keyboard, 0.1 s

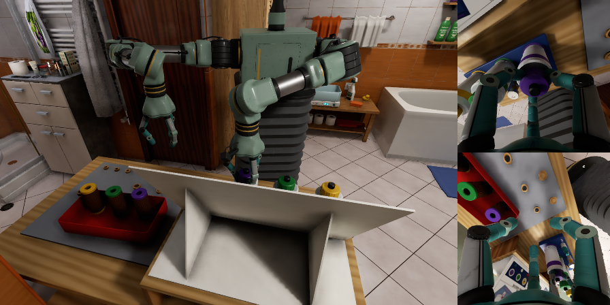R -214 378 656, 0 100 0, 96 0 27, 62, tips 0 -39 147, 34 19 147, -33 19 147. L 44 440 537, 1 100 -1, -98 1 17, 38, tips 0 27 145, 21 -12 144, -24 -16 146. Base. Camera 626, -1 55 83, 100 2 0

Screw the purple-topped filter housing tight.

R> x1 L> e12 x15 thumb 0 1 1 middle -1 2 0
